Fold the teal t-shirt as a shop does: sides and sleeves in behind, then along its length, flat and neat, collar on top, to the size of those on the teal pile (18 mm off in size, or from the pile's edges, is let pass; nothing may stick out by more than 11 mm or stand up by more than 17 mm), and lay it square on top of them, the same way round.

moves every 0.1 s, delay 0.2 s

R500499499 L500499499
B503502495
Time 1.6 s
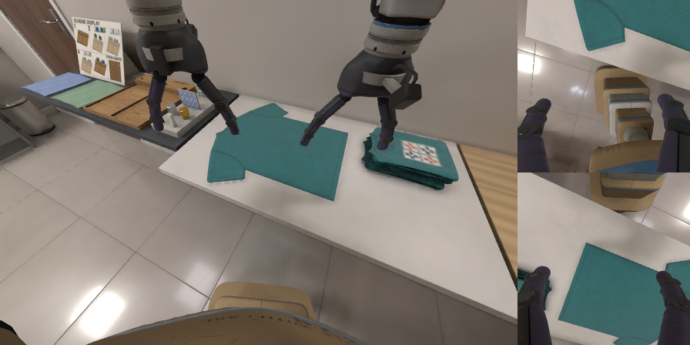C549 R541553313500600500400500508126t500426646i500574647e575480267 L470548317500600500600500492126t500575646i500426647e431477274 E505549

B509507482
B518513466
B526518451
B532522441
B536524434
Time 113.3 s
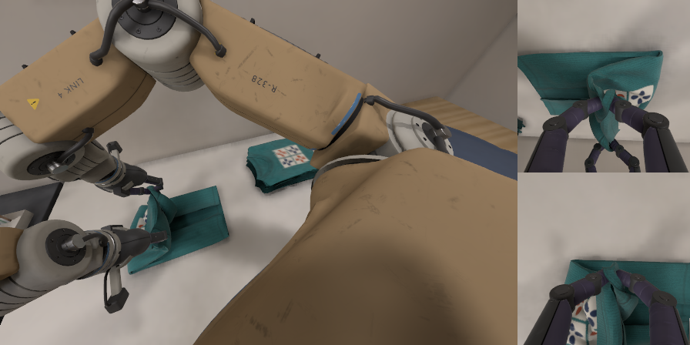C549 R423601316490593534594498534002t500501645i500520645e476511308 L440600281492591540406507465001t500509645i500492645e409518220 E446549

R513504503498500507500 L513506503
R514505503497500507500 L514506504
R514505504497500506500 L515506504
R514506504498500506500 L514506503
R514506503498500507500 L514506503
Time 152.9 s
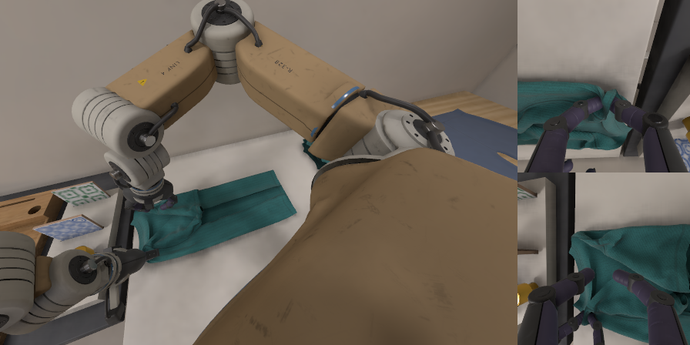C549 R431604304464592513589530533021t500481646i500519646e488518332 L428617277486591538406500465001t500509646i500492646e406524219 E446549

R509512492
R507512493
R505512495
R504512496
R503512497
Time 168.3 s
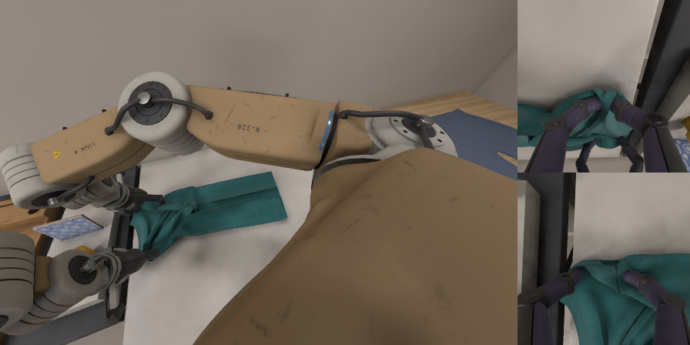C549 R414619314489593534594498535047t500468646i500532646e469534301 L428617277486591538406500465001t500509646i500492646e406524219 E446549

R503502499t500505500i500496501
R504502499499500501500
R504502499i500496501
R504502500t500505500i500496501
R504502499i500496501
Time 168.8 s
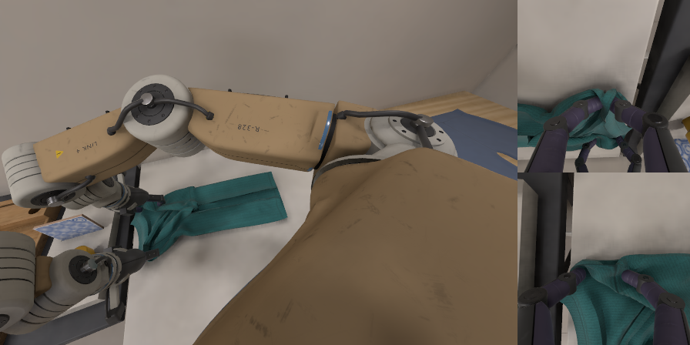C549 R414619314490593535594498535041t500471646i500529646e469535302 L428617277486591538406500465001t500509646i500492646e406524219 E446549

R504502499t500505500i500496501
R504502500t500505500
R504502500t500505500i500497501
R504502500t500505500i500497501
R504502499t500505500i500497501
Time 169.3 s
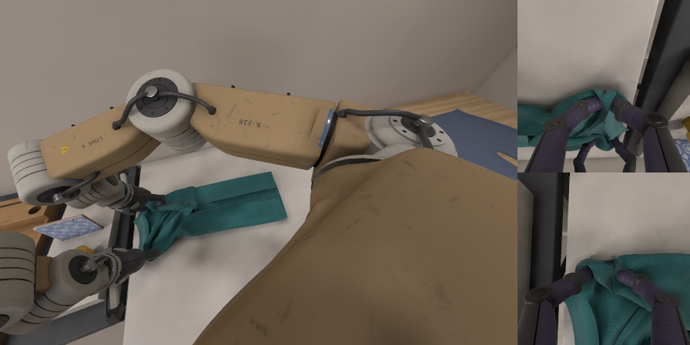C549 R416619315489593535594498535029t500478646i500523646e470534305 L428617277486591538406500465001t500509646i500492646e405524219 E446549

R504502499t500505500i500497501
R504502500t500505500i500497501
R504502500t500505500i500503501
R504502500t500506500
R504502500t500506499
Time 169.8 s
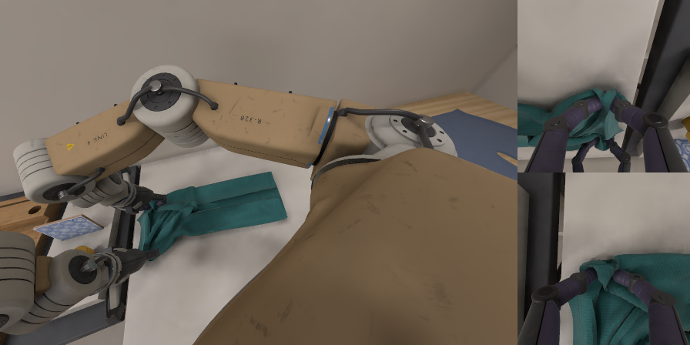C549 R417619315489593534594498535018t500484646i500518645e471533307 L428617277486591538406500465001t500509646i500492646e405524219 E446549

R504502500t500507499
R504502500t500507499
R504502501t500502499
R504502501t500510495i500488497
Rt500520489i500474489
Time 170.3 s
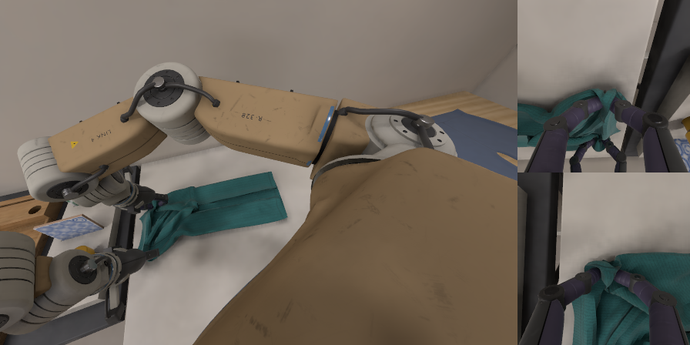C549 R418619315489593534594499535013t500489647i500520645e471533308 L428617277486591538406500465001t500509646i500492646e406524219 E446549

Rt500526484i500466482
Rt500523486i500470484
Rt500522487
Ri500471485
R502500499 L501498500
R503497500 L503495500
R505493501500500499500 L505491501500500499500
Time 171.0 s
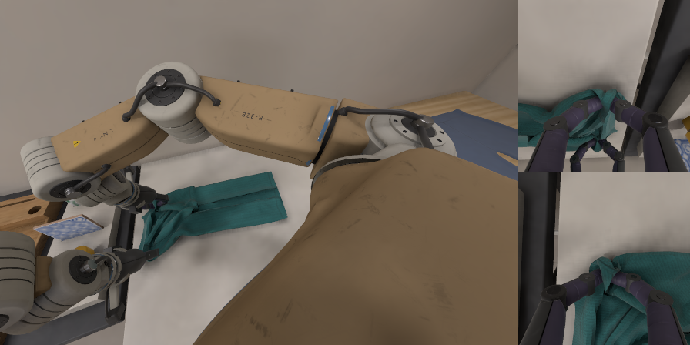C549 R418620316489593534594499535002t500494644i500513643e472533309 L428617277486591538406500465001t500509646i500492646e406524219 E446549

R506490501501500498500e500491499 L507489501501500498500e500498500
R506487501e500488497 L507487501e500494498
R507485501501500498500i500471485e501486498 L507486501501500498500e502491499
R508485502e501485498 L509486503e501491498
R508485502501500498500t500523486e502484497 L510485503501500498500
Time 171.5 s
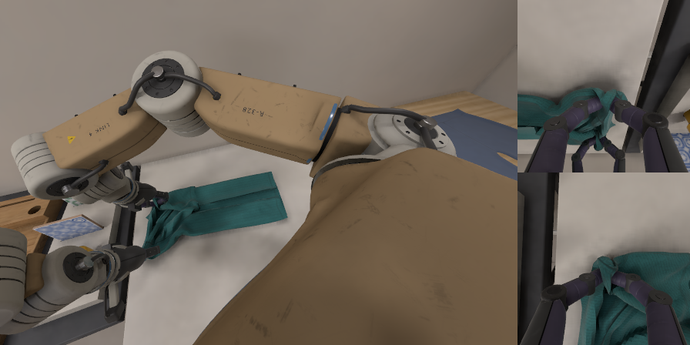C549 R420616316490593535594497535002t500494644i500513643e472529309 L430613278487591539406502465001t500509646i500492646e406522219 E446549

R508484503501500498500e502483496 L510484503501500498500
R509483502501500497500 L510483503501500497500
R510483502i500471484 L511483503500500497500
R510483503500501497500e504486499 L512483503500500497500
R510482503501501497500e505485498 L512482504501500498500
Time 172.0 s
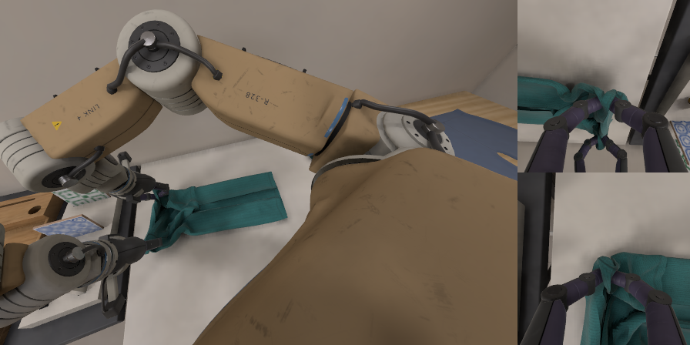C549 R424608318494593536593493535002t500494645i500513643e474520308 L435605280491591541406506465001t500509646i500492646e407517218 E446549

R511481503501500497500e504486498 L512482503501500498500
R512482503501500497500e505485498 L513481503501501497500
R512482504501500497500e505485497 L513481504501501497500
R512482503501500497500e506486498 L513482504501500497500
R512483503501500497500e506486497 L513482504502500497500
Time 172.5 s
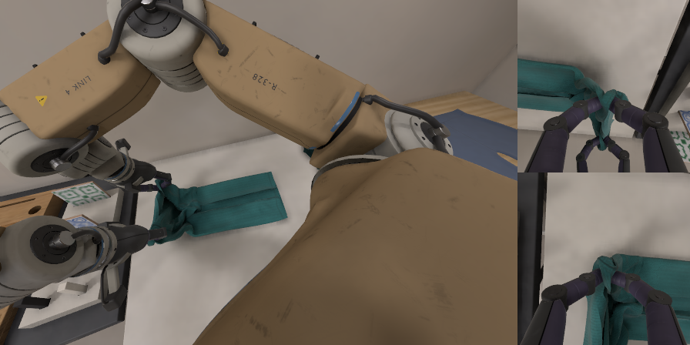C549 R429599319498593537593488535002t500494645i500513643e476511308 L441596282496591542407511466001t500509646i500492646e410512218 E446549

R512483504501500497500e506485495 L513482504501500497500
R512483503501500497500e506486496 L513483504501500497500
R512483503 L513483504501500497500
R511484503501501498500 L513484503501500497500
R511485503501501497500e505491496 L512484503501500498500
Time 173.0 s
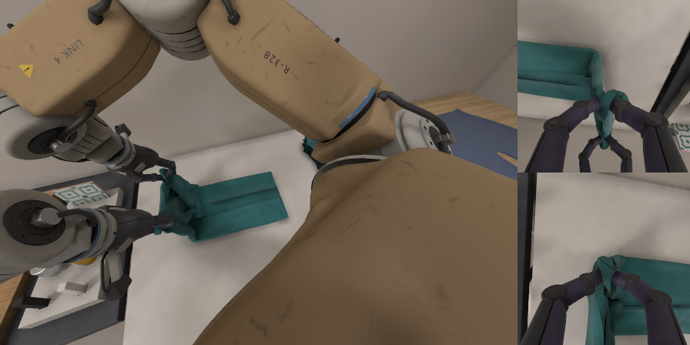C549 R436590322503592539592482535002t500494645i500513643e481502307 L448587285501590544407517466001t500509646i500492646e412507218 E446549

R511485503501500497500e506488493 L512484503501500498500
R511486503501500498500e506489495 L512485503501500497500
R511486503501500498500 L511486503501500497500
R510487502501500498500 L510487503501500498500
R510489502501500498500 L509489503501500498500
